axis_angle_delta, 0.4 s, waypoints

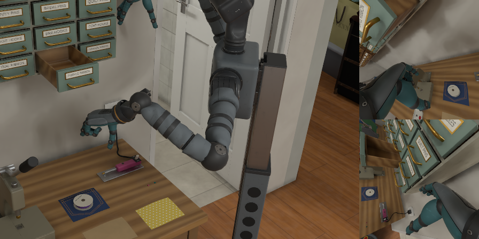R 380 50 594, 0 0 -100, 100 0 0, 96, tips 15 -12 123, 21 106 124, 4 106 125, -13 107 122, -28 104 102. L 432 368 326, 22 -2 -98, -96 19 -22, 54, tips 15 0 125, 15 -94 126, 6 -44 74, -10 -40 66, -21 -39 60. Camera 58 1616 1174, 9 -86 -51, -99 -14 7

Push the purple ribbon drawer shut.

right position: 0.0 0.0 0.0
left position: -2.2 2.1 15.8; rotation: -0.28 -0.95 -0.14 16.1; gripper: 5.4; thumb: 0.0 0.0 0.0; index: 0.0 0.0 0.0; middle: 0.0 0.0 0.0; ring: 0.0 -0.1 0.0; little: 0.0 0.0 0.0
